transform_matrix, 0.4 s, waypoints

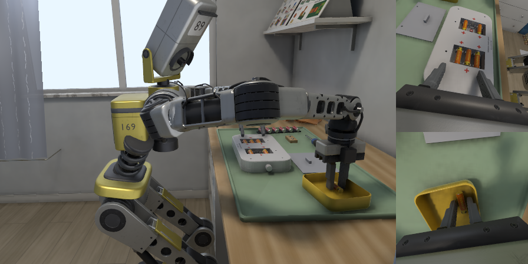R 513 -277 26, 0 0 -100, 99 13 0, 23. L 367 112 63, 0 -76 -65, -100 0 0, 70. Base. Camera 136 -999 383, 1 96 -27, 100 -2 -2
right matrix: -0.133 0.991 -0.003 0.513 0.991 0.133 0.004 -0.277 0.004 -0.003 -1.000 0.026; gripper: 0.023
left matrix: -0.003 -1.000 -0.002 0.367 -0.653 0.004 -0.757 0.112 0.757 -0.001 -0.653 0.063; gripper: 0.070
base: 0.000 0.000 0.000

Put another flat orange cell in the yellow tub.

right matrix: -0.133 0.991 -0.003 0.511 0.991 0.133 0.003 -0.275 0.004 -0.003 -1.000 0.060; gripper: 0.028
left matrix: -0.006 -1.000 -0.003 0.366 -0.667 0.006 -0.745 0.112 0.745 -0.002 -0.667 0.054
